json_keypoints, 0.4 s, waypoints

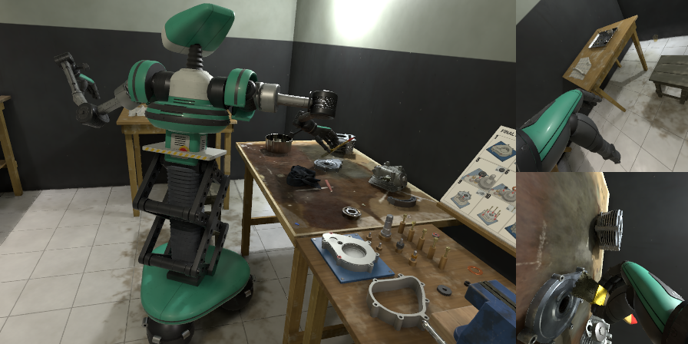R 421 -558 83, -26 -70 -67, 93 -36 1, 37, tips 15 20 124, 20 71 125, 4 72 125, -12 66 121, -28 67 109. L 242 677 227, 0 0 -100, -100 0 0, 96, tips 15 12 123, 21 -106 124, 4 -106 125, -13 -107 122, -28 -104 102. Base. Camera -1135 -584 581, 89 22 -39, 27 -96 6
{"right": {"points": [451.5, -474.8, 163.4, 394.0, -548.2, 82.7, 447.0, -568.3, 83.2], "thumb": [14.5, 19.8, 124.5], "index": [20.0, 71.3, 125.3], "middle": [3.7, 71.7, 125.5], "ring": [-12.0, 66.0, 121.5], "little": [-27.7, 67.5, 109.3]}, "left": {"points": [241.9, 676.7, 347.4, 184.1, 676.7, 227.3, 300.1, 676.7, 227.5], "thumb": [15.0, 12.0, 123.1], "index": [21.1, -105.7, 124.2], "middle": [4.0, -106.2, 125.3], "ring": [-12.6, -106.9, 121.5], "little": [-28.1, -104.4, 102.2]}, "base": [0.0, 0.0, 0.000]}

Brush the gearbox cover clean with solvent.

{"right": {"points": [454.8, -482.8, 132.0, 404.1, -558.2, 50.9, 443.5, -573.2, 51.2], "thumb": [16.5, 58.7, 110.5], "index": [20.7, 49.1, 119.0], "middle": [4.3, 58.8, 121.2], "ring": [-11.6, 61.7, 120.2], "little": [-27.6, 67.4, 109.3]}, "left": {"points": [241.8, 677.4, 347.1, 184.0, 677.2, 227.0, 300.0, 677.2, 227.2]}, "base": [0.1, 0.1, 0.000]}
